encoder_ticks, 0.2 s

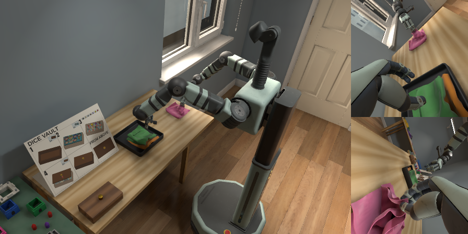R joints 99 14 0 69 -65 -24 -90, 533 -91 69, 25 39 -89, -25 91 33, 0, tips 14 35 103, 20 46 104, 4 45 104, -8 36 47. L joints 121 22 -24 80 -62 -29 -64, 518 291 143, 3 -8 -100, -34 94 -9, 40, tips 13 -13 104, 20 -66 105, 5 -66 105, -9 -33 55. Torso joints 734. Base. Camera -263 1276 1194, 41 -67 -62, -82 -57 8
3171,2203,2051,2828,1313,1776,1019,0,14,35,103,20,46,104,4,45,104,-8,36,47,3425,2299,1776,2963,1342,1722,1314,40,13,-13,104,20,-66,105,5,-66,105,-9,-33,55,734,0,0,2048

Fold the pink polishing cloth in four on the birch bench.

3171,2203,2047,2838,1321,1781,1028,0,15,46,98,19,40,102,4,41,102,-8,36,46,3425,2299,1776,2963,1342,1722,1314,40,13,-13,104,20,-66,105,5,-65,105,-9,-33,55,734,0,0,2048
